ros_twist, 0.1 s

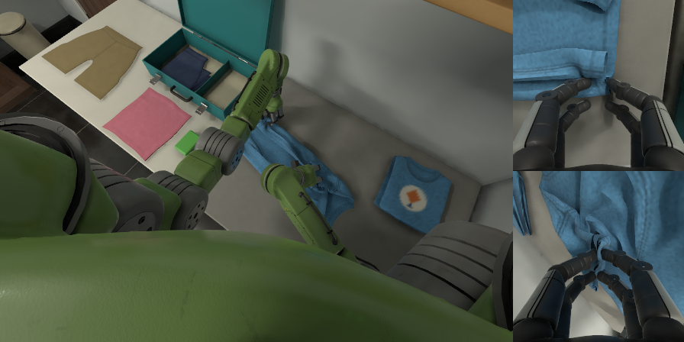R 355 -127 833, 43 -45 -79, -23 79 -57, 0, tips 18 -6 148, 18 9 147, -18 4 147, -18 -11 148. L 586 61 799, 1 0 -100, 60 80 0, 20, tips 18 18 147, 18 -18 147, -18 -19 147, -18 18 146. Base. Camera 86 10 1512, 34 7 -94, 20 -98 0

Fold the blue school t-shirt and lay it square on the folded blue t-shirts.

right_twist: {linear: {x: -0.008, y: 0.004, z: -0.024}, angular: {x: -0.12, y: -0.15, z: 0.05}}
right_gripper: {position: 0.000}
right_thumb: {thumb_x: 0.000, thumb_y: 0.000, thumb_z: 0.000}
right_index: {index_x: 0.000, index_y: 0.000, index_z: 0.000}
right_middle: {middle_x: 0.000, middle_y: 0.000, middle_z: 0.000}
right_ring: {ring_x: 0.000, ring_y: 0.000, ring_z: 0.000}
left_twist: {linear: {x: 0.000, y: 0.000, z: 0.000}, angular: {x: 0.00, y: 0.00, z: 0.00}}
left_gripper: {position: 0.020}
left_thumb: {thumb_x: 0.000, thumb_y: 0.000, thumb_z: 0.000}
left_index: {index_x: 0.000, index_y: 0.000, index_z: 0.000}
left_middle: {middle_x: 0.000, middle_y: 0.000, middle_z: 0.000}
left_ring: {ring_x: 0.000, ring_y: 0.000, ring_z: 0.000}
cmd_vel: {linear: {x: 0.000, y: 0.000}, angular: {z: 0.00}}
